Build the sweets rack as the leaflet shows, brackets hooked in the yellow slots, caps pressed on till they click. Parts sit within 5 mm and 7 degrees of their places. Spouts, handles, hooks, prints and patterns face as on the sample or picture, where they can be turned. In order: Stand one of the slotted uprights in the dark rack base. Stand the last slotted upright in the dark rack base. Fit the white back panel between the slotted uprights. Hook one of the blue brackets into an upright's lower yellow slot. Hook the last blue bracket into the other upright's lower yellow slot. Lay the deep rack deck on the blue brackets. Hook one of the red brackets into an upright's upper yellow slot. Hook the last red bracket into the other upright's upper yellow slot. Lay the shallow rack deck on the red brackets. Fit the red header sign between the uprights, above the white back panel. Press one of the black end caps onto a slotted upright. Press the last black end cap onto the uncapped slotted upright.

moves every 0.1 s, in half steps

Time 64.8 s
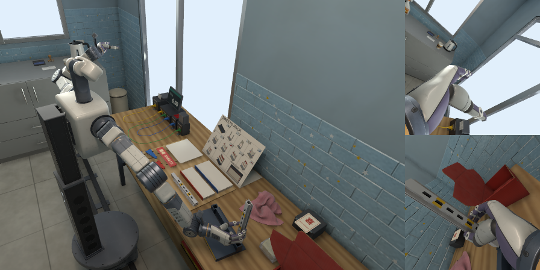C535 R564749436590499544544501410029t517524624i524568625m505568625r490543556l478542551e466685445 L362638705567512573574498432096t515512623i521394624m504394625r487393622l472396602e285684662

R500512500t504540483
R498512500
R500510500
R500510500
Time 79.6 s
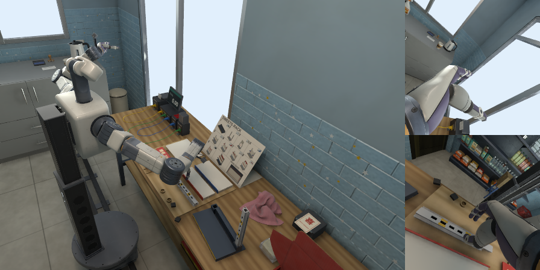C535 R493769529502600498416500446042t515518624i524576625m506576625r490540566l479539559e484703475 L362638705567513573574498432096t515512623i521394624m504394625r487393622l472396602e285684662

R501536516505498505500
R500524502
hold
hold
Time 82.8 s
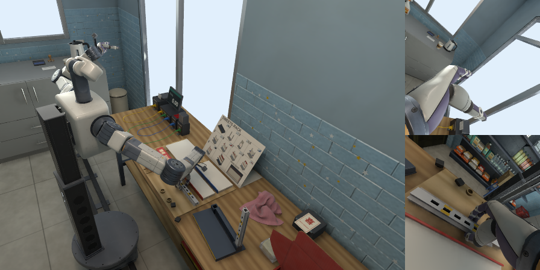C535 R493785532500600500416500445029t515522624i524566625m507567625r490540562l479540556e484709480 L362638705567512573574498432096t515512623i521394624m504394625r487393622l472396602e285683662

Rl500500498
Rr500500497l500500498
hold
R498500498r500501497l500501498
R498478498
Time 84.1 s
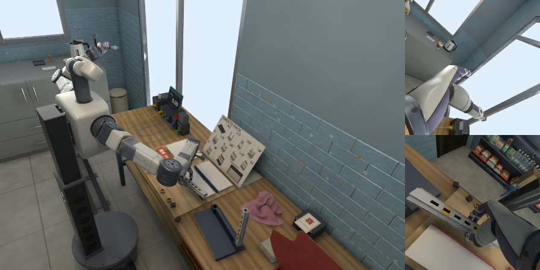C535 R501765521527596502428522434029t515523624i525567625m506567625r490542556l478542551e481696465 L362637705567512573574498432096t515512623i521394624m504394625r487393622l472396602e285683661

R528482459495484464500
R529482461495484464500
R529482461494482462500
R529482463492482463500t506541482i496479492r500501500
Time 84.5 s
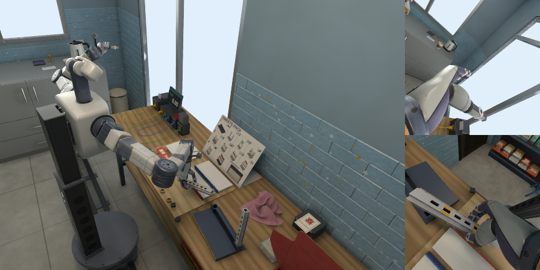C535 R508761513550587504444536425029t514523624i525567625m506567625r490542556l478542551e477691458 L362638705567512573574498432096t515512623i521394624m504394625r487393622l472396602e285683662

R527480466491484465500
R526478470491484465500
R527478472491482465500
R527478472489482466500
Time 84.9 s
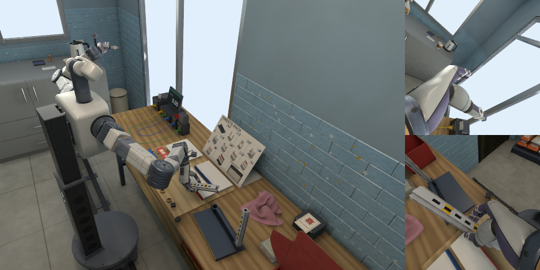C535 R515757506569572506463542417029t515523624i523567625m505567625r490543556l478542551e473688452 L362638705567512573574498432096t515512623i521394624m504394625r487393622l472396602e285683662

R529478471488482464500
R528478476489482466500
R528476476487482466500
R528476478487482466500
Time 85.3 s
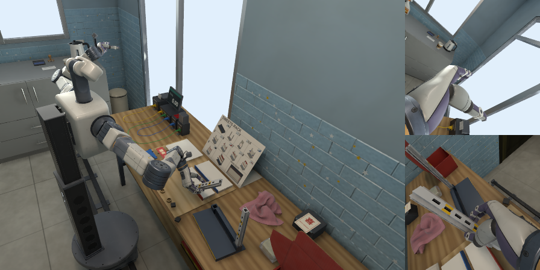C535 R521752501583554510485541410029t515523624i523567625m505567625r490543556l478542551e470685449 L362638705567512573574498432096t515512623i521394624m504394625r487393622l472396602e285683662

R528476478487482466500
R528476480487480466500
R526474480485480466500
R526474480485480466500
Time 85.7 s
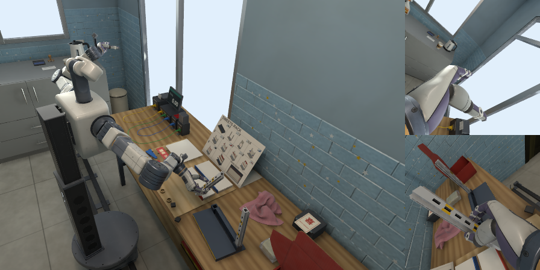C535 R527746497592535518506533406029t515523624i523567625m505567625r490543556l478542551e468683446 L362638705567512573574498432096t515512623i521394624m504394625r487393622l472396602e285683662

R527474482485480468500
R529472482485480468500
R529472484485480468500
R527472484483478469500
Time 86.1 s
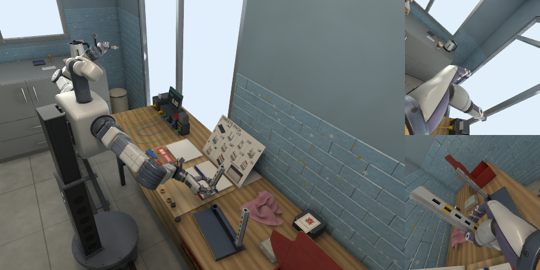C535 R533740494594517528525519405029t515523624i523567625m505567625r490543556l478542551e466681444 L362638705567512573574498432096t515512623i521394624m504394625r487393622l472396602e285683662

R527474484483478469500
R526488486486482472500t504541483m500479491
R522504489489484476500
R513526493493490485500
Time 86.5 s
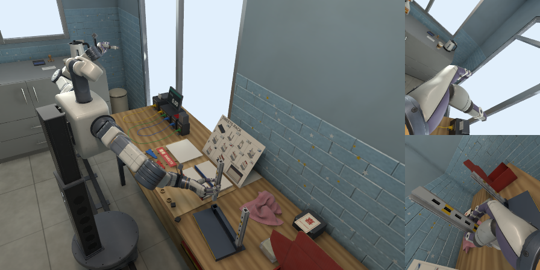C535 R538737492592502540540503408029t515523624i523567625m506567625r490543556l478542551e466681444 L362638705567512573574498432096t515512623i521394624m504394625r487393622l472396602e285683662

R505538497
R500532500
R498510500500500500500
R498498500
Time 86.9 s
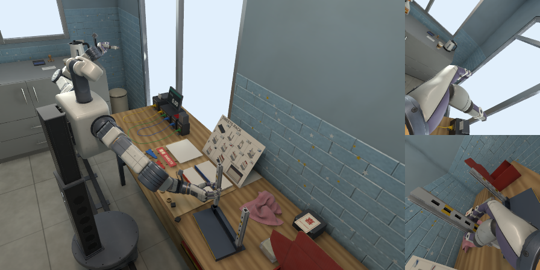C535 R539743491591500542542500409029t514523624i523567625m506567625r490543556l478542551e467685446 L362638705567513573574498432096t515512623i521394624m504394625r487393622l472396602e285683662

hold
hold
R500502500
R502506500500498502500
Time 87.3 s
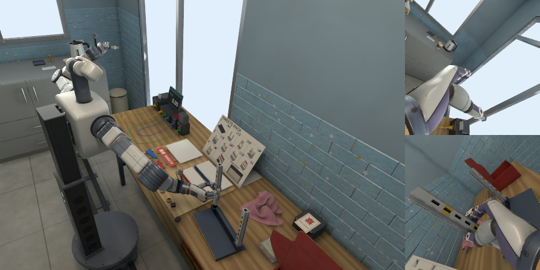C535 R539743491591500542542500409029t514523624i523567625m506567625r490543556l478542551e467685446 L362638705567512573574498432096t515512623i521394624m504394625r487393622l472396602e285683662

R500510498
R499510496500498502500
R500512498500498502500
R502512498
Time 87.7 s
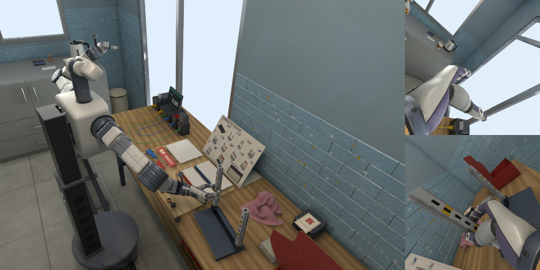C535 R539745491590501544544501410029t514523624i523567625m506567625r490543556l478542551e467685446 L362638705567512573574498432096t515512623i521394624m504394625r487393622l472396602e285683662

R500512498500498502500
R500510498
R498510500500498500500
R498510500
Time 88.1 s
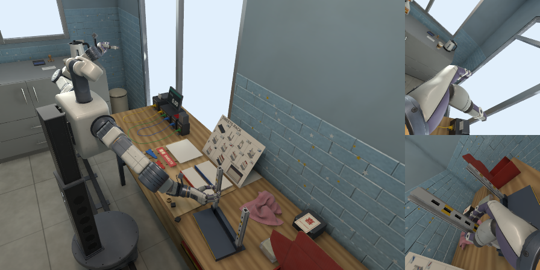C535 R539748491589502545545501411029t514523624i523567625m506567625r490543556l478542551e468686447 L362638705567512573574498432096t515512623i521394624m504394625r487393622l472396602e285683662

R500512500
R500512500
R500512500
R500510500
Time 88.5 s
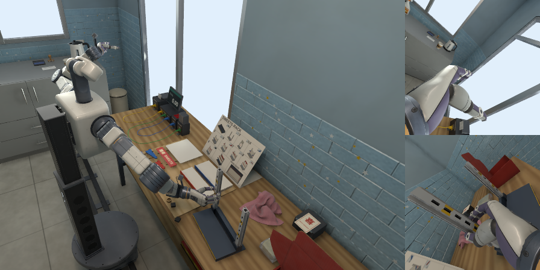C535 R539750491589502545545501411029t514523624i523567625m506567625r490543556l478542551e468688447 L362638705567513573574498432096t515512623i521394624m504394625r487393622l472396602e285683662

R500510500
R498512500
R498512500
R500512500
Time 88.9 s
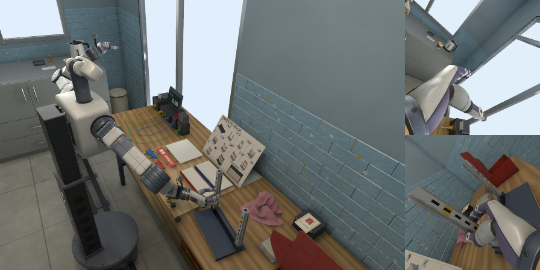C535 R539753491589502545545501411029t514523624i523567625m506567625r490543556l478542551e469690448 L362638705567512573574498432096t515512623i521394624m504394625r487393622l472396602e285683662

R500510500
R500510500
R500510500
R500512500
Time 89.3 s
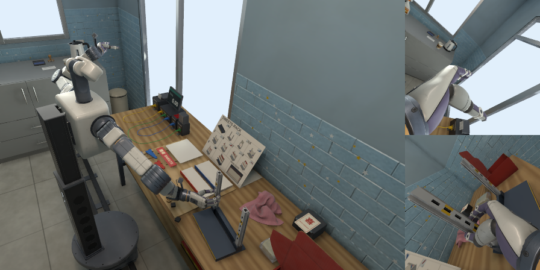C535 R539755491589502545545501411029t514523624i523567625m506567625r490543556l478542551e470692449 L362638705567512573574498432096t515512623i521394624m504394625r487393622l472396602e285683662

R498512500
R498508500
R500504500
hold
hold
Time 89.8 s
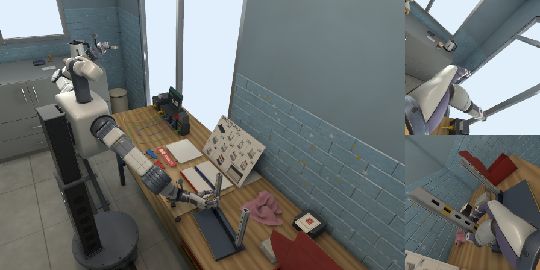C535 R539757491589502545545501411029t514523624i523567625m506567625r490543556l478542551e470693450 L362638705567512573574498432096t515512623i521394624m504394625r487393622l472396602e285683662

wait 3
Rt506541483i498479493m499479490
Li501500500m501500500r500516501l500505502
Li502500500r500543492l502529507
Li502500500m502500500r502561465l506557491
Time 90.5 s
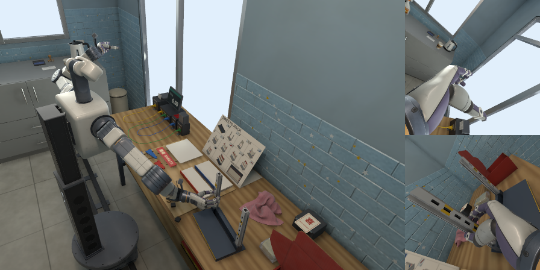C535 R539757491589502545545501411029t515523624i524567625m507567625r490543556l478542551e470693450 L362638705567513573574498432096t515512623i523395624m505394625r487427618l473417609e285683662

Lr503546448l507557463
Ll504530455
Lr501503482l500506469
Ll500500491
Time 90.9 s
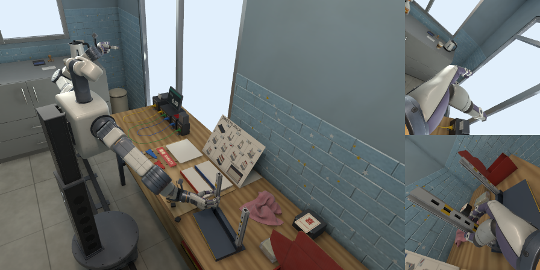C535 R539757491589502545545501411029t515523624i524567625m507567625r490543556l478542551e470693450 L362638705567512573574498432096t515512623i523394624m506394625r490461570l478461563e285683662

Rt505536486i498482494m499481492 L500502500t500497501i500504501m500504500r500499496l501500496
Rt502516496i499492498m499492497 L510518500498506502500t500488501i500515501m500512500
Rt500499500i500501500m500501500 L521538502497512505500m500512500
Rt500498500i499503500m500503500 L535564503496518509500t500488500i501511500m500512500
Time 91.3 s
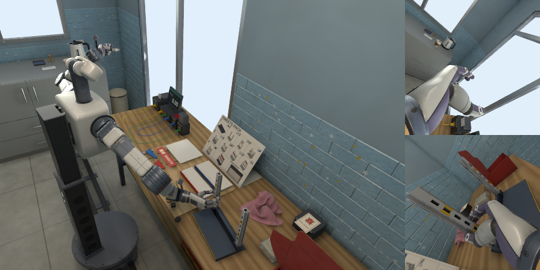C535 R539757490589502545545501410032t515521625i524568625m507569626r490543556l478542551e470693450 L365642705571515569570498428078t515501624i523409625m506406625r490460566l479461560e289690663

R498500500t500496500i500505500m500505500 L546582503496522511500t500489500i501511500m500512500
R482500492t500492500i500510500m500509500r500499502l501498502 L553594499496526511500t500487500i500512500m500512500e523598485
R459500478t500495500i500507500m500507500r500498506l500499503 L554596497497528513500t500487500i500511500m500512500
R445498471508502500500t500499500i500503500m500503500l500498506 L554596493497530515500t500489500i500512500m500512500
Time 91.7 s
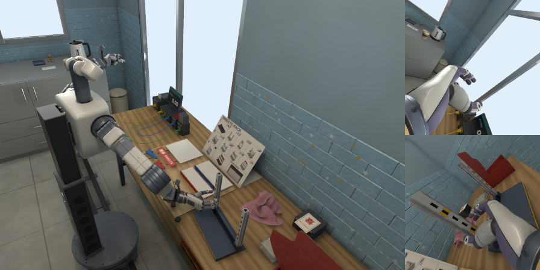C535 R534757488590502545544502410047t515515624i524577625m507577626r490541560l478540554e469692449 L376662704581523554556502417048t515485624i524423626m506421625r490460566l479461560e294709661

R443496471519506502500t500502500 L555598490499530516500t500490500i500512500m500512500
R460496484528508504500r500500502l500500503 L557596488501530516500t500491500i500513500m500512500e494560460
R478496494534510505500r500500502l501500502 L558596486504530518500t500490500i500506500m500510500e485548460
R492496500538510504500t500501500r500500502 L559594481506532519500t500491500i500504500m500505500e484538463
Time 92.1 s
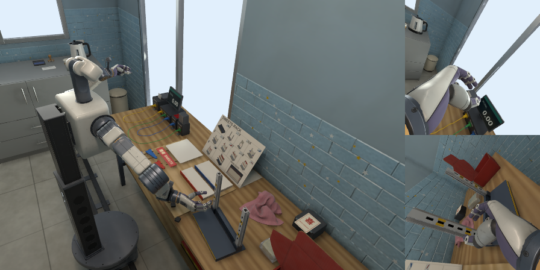C535 R527756485592496539539521410045t515516625i524577625m507577626r490541564l478539558e468689447 L388681700587533537536509407023t515474625i524436626m506436626r490460566l479461560e293722653

R495496503540510504500r500500502 L559592477508532519500t500499499i500503499m500502499l500500499e485530466
R495494503540510504500r500500502l500500501 L559592471508532521500t500494498i499506498m500505498r500500498l500500498
R495494503538512506500 L558588467510532520500t500499500i500501500m500501500r500500499l500500499
R495494505538512506500 L560588463512532520500t501491498i499503499m500503499r500500499l500500499
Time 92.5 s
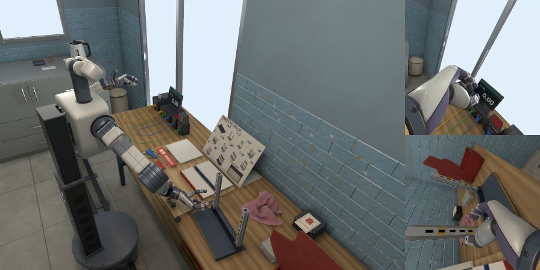C535 R526755485595490530531546417044t515517625i524577625m507577626r490541566l478539560e468687446 L400700694588543520513519403015t515469624i524440625m506439625r490460565l479461559e290727648

R493496508538512504500 L559586459515532521500t501486496i499506498m500505498r500500497l500499498e494504491
R493496508538514504500 L560582453517530521500t500501501i500498501m500499501r500500501l500500501e498500498
R493496508538514504500 L557578451519528521500t500502501i500498501m500499501r500500501l500500501
R494494509536514505500 L556576447519528521500t499508503i501495502m500496502r500500502l500500502
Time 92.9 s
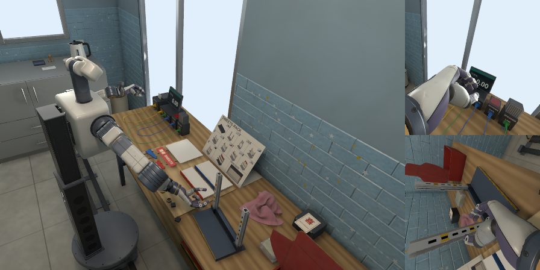C535 R524754486598486517522567429044t515517625i524577625m507577626r490541566l478539560e467686446 L411717684584554508489531406010t516465623i523440625m506440625r490460565l479461559e291728646

R494494511536514505500 L557572441519530523500
R497494513536516505500 L556568437519528521500
R495496513536516505500 L555568433521528520500i500499500
R495496513536516505500 L555566429521528520500e536520507
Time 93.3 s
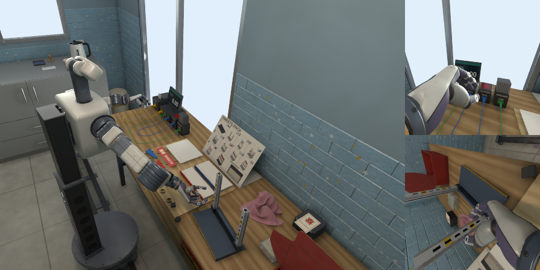C535 R523753488599487503513584447044t515517625i524577625m507577626r490541566l478539560e467685446 L422732670576565501466541415016t515469625i524438626m506438625r490460566l478461560e296732647

R493494516535518503500 L554562425521528522500e540520508
R494496518535518503500 L553560421521526522500e548526504
R494496520536518505500 L554558417521526522500e555530499
R496496519534520505500 L553554413521524520500e559530498
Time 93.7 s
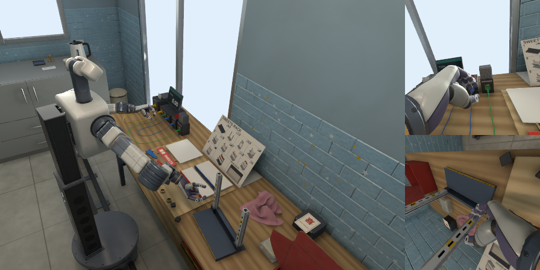C535 R522752491599490487505595468044t515517625i524577625m507577626r490541566l478539560e468684446 L433744654565576499445545430016t515469625i524438626m506438625r490460566l478461560e306738648

R494494522534520505500 L550552410521524520500e562532495
R495496524534520505500 L550550408521524520500e565532490
R495496524534520505500 L548546406519524521500
R495494526534522505500 L547542402519524521500
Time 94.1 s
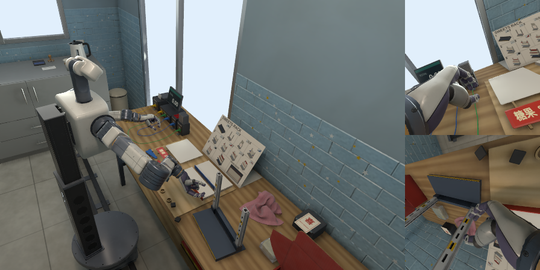C535 R521751495596499471499600491044t515517625i524577625m507577626r490541566l478539560e468684447 L442754635553585500429545447016t515469625i524438626m506438625r490460566l478461560e319744645

R496496528534522505500 L546542400517522521500
R496496529533524503500 L546538398517522521500
R496496529531524504500 L544534399514522519500e585522476
R494496532530524506500 L542532397514520519500e586518474
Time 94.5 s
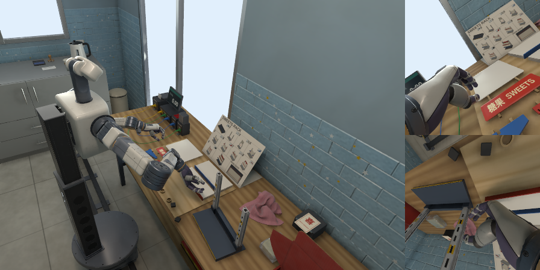C535 R520751500590510457496599514044t515517625i524577625m507577626r490541566l478539560e470686449 L451762615541591503416540464016t515469625i524438626m506438625r490460566l478461560e335750640

R495496534532524506500 L542532397514520519500
R495498536532524506500 L537536406512518518500
R497498535530524506500e516504519 L530540420509516514500
R496498538530526506500e516504519 L520546449506510509500
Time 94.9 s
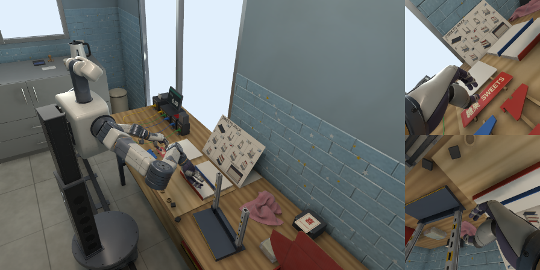C535 R518751507580524446496593536044t515517625i524577625m507577626r490541566l478539560e472688452 L457770597531595507408532477016t515469625i524438626m506438625r490460566l478461560e350753632

R497496542529526504500e514512518 L510546478
R493498542528526506500e514514519 L501534496
R495498546528526506500 L498516498498500500500
R498496547528528506500
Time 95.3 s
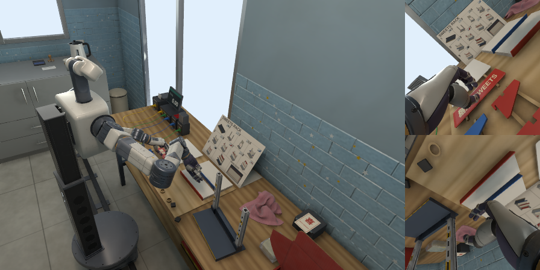C535 R517751516568539438501584554044t515517625i524577625m507577626r490541566l478539560e476690456 L458776595530595507407531478016t515469625i524438626m506438625r490460566l478461560e351754630

R496500548528528506500
R496500550528528506500
R495500554528528506500
R496502558528530506500
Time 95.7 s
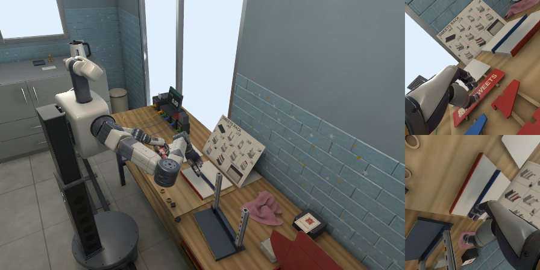C535 R515751526553554435510572568044t515517625i524577625m507577626r490541566l478539560e479694462 L458776595530595507407531478016t515469625i524438626m506438625r490460566l478461560e351754630

R496502560526530507500
R497502562526530507500
R497502564526530507500
R496504568524530509500
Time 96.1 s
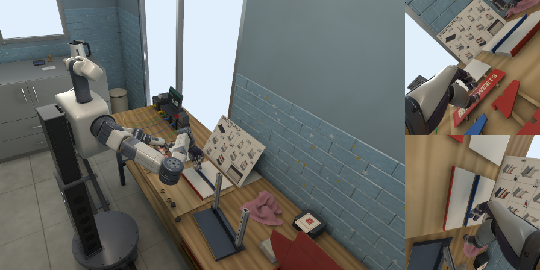C535 R514753539536568436523560577044t515517625i524577625m507577626r490541566l478539560e483698470 L458776595530595507407531478016t515469625i524438626m506438625r490460566l478461560e351754630

R494504571524530509500
R494506577524530507500
R496506578522530508500
R495508583522532510500
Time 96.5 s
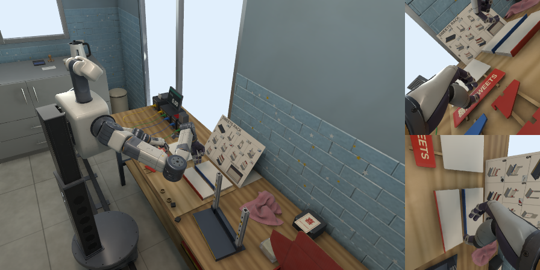C535 R513754555518580442536549579044t515517625i524577625m507577626r490541566l478539560e486704481 L458776595530595507407531478016t515469625i524438626m506438625r490460566l478461560e351754630

R496510587522532510500
R495512593522532510500e509524572
R494510597520532508500
R493512604518532508500
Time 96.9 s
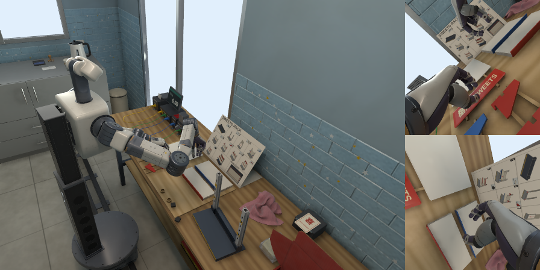C535 R511757574500588453552540576044t515517625i524577625m507577626r490541566l478539560e488709495 L458776595530595507407531478016t515469625i524438626m506438625r490460566l478461560e351754630

R494514608519532510500
R495514609517532511500
R495514611516532509500
R493516610514530507500
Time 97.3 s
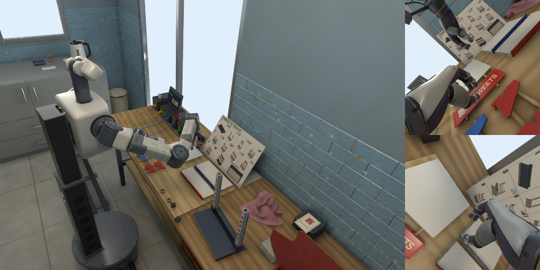C535 R509760597484592465565537567044t515517625i524577625m507577626r490541566l478539560e486714514 L458776595530595507407531478016t515469625i524438626m506438625r490460566l478461560e351754630

R493518610512528508500
R495518609510526508500
R495516611508526509500
R495522601508524507500
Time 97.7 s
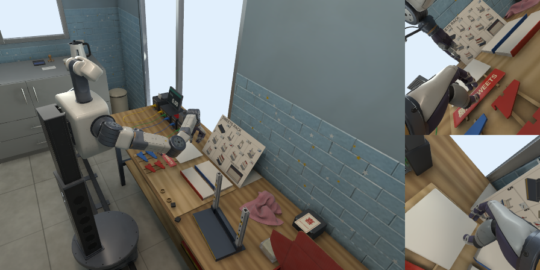C535 R508763620472593474574538556044t515517625i524577625m507577626r490541566l478539560e481715536 L458776595530595507407531478016t515469625i524438626m506438625r490460566l478461560e351754630

R493532585508520507500
R497542554505512503500
R501544524502506502500
R501532506
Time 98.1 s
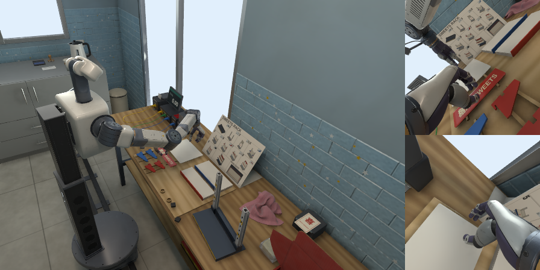C535 R507771630468592479577539550044t515517625i524577625m507577626r490541566l478539560e474714549 L458776596530595507407531478016t515469625i524438626m506438625r490460566l478461560e351754630

R502516500
hold
hold
hold
R500516500 L500514502
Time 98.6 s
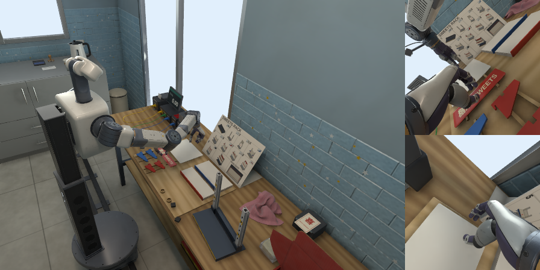C535 R507772630468592479577538551044t515517625i524577625m507577626r490541566l478539560e474715549 L458776595530595507407531478016t515469625i524438626m506438625r490460566l478461560e351754630

R498532500e496504503 L500528502
R498538500 L498534500
R500534500 L500528500
R500530500 L500524500
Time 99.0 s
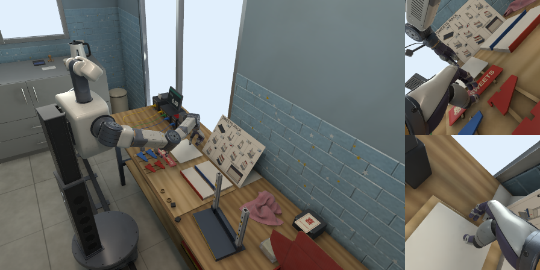C535 R507779630468592479577538551044t515517625i524577625m507577626r490541566l478539560e473716550 L458781596530595507407531478016t515469625i524438626m506438625r490460566l478461560e349755629

R500526498 L500518500
R500516500
R498508498 L500504500
R489502494
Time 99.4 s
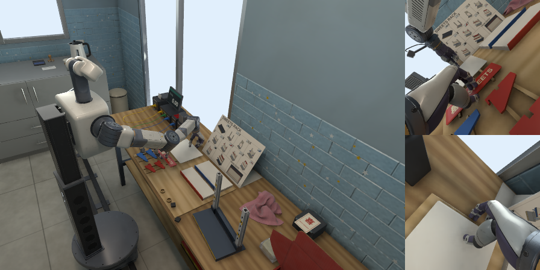C535 R507783630468592479577538551044t515517625i524577625m507577626r490541566l478539560e472717551 L458783596530595507408531478017t515469625i524438626m506437625r490460566l478461560e348756629

R479502488
R474504481
R469510478m499494499
R464512475i499498500m499490499
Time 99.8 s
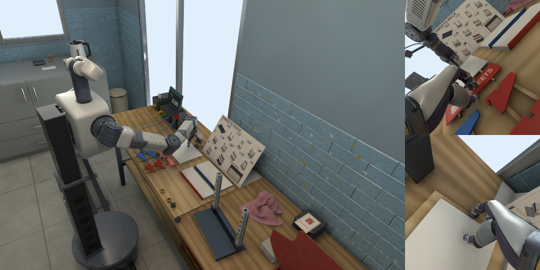C535 R504782628470593481578536551050t515517625i524578626m507588626r490541566l478539560e474720545 L458783596530595507408531478016t515469625i524438626m506438625r490460566l478461560e348756628

R462512475i499498500m499485499
R471502478i500499500m499483498
R480488484m499482498 Lm501499500
R487466488m499481497 Lt500499499m501499501
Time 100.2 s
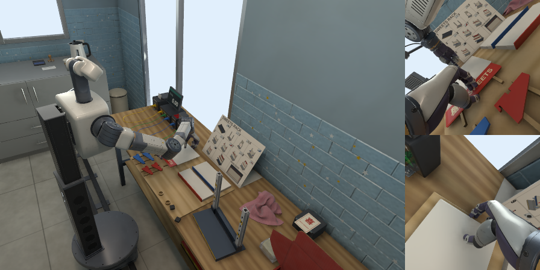C535 R499781625469593480578536551050t515517624i524579626m507586627r490541566l478539560e475723540 L458783596530595507407531478017t516471625i524438626m506439624r490460566l478461560e348756628

R488448490m499481496 Lt499498499
R486440491i500496499 Lt499496499m500499501
R483442489 Lt498494499
R479442488 Lt498493499
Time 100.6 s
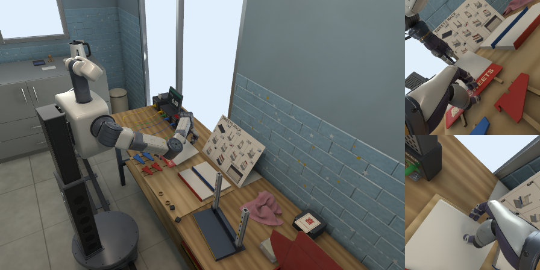C535 R497770623469593480578537551044t515517625i524576625m506576625r490541566l478539560e477720538 L457783595530595507407531478021t516473625i524438626m507438625r490460566l478461560e348756628

R477444487i499498500e516482486 Lt498491499m500498501
R476444485i499500501m500496500 Lt498492498
R476446483m500500501 Lm499501500
R474452481497500505500i500501500m500502501 Lt499494498
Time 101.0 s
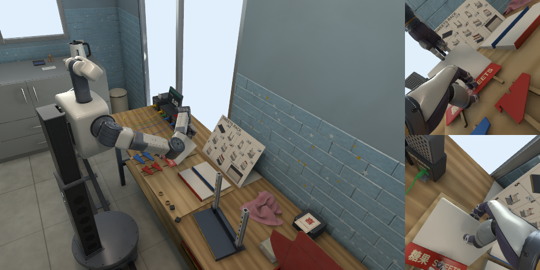C535 R492759620468593480577538551039t515517625i523576626m506569624r490541566l478539560e480718535 L458783596530595507408531478017t515468624i524438626m507435626r490460566l478461560e348756628

R474462481495500507500m500503501 Lm500503499
R472470483495500507500m500504501
R474478485495500507500m500504501 Lt500497499m500504498
R476482485495500507500m500503500
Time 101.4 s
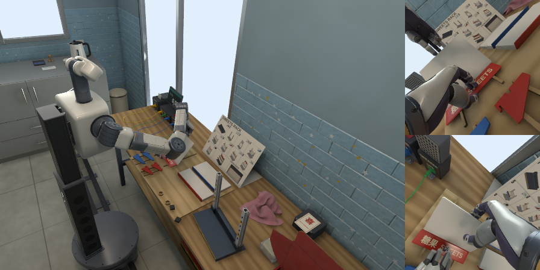C535 R486752616464591477576542550042t515517625i523576625m506574625r490541566l478539560e481717534 L458783596530595507408531478015t514467624i524438626m506436626r490460566l478461560e348756628

R478486484495500507500m500502500
R486492491m500502500 Lt500498500m500502500
R495496497 Lt500499500
hold
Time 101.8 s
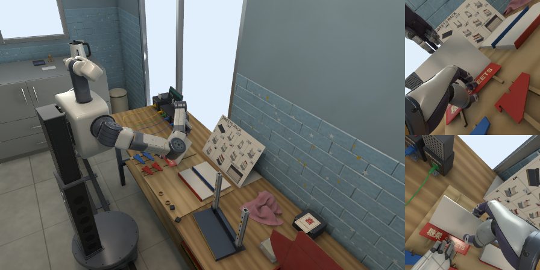C535 R483750614462589475575545549044t515517625i523576625m506577625r490541566l478539560e481717533 L458783596530595507408531478014t515467624i524437626m506438625r490460566l478461560e348756628

hold
Rm500499500 Lt500500501
Rt501511500i498496500m498496501
Rt501513500i499491499m498492498
Rt501513500m498492498 Lt500500499
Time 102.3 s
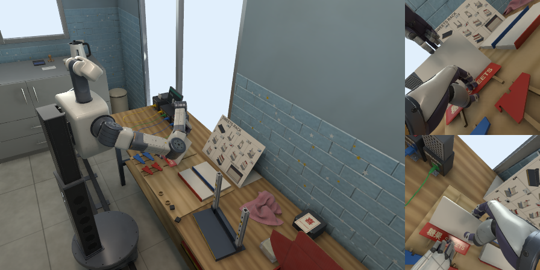C535 R483750614462589475574546549032t516526625i522573625m504573626r490541566l478539560e481717533 L458783596530595507407531478015t515468625i524437626m506438625r490460566l478461560e348756628

Rt501513498i500491498m499492497 Lt500500499m500500501
Rt502514498i500492498m500492497
Rt502514497i500492498m500492497 Lt500501500
Rt502513497i499492497m501493497
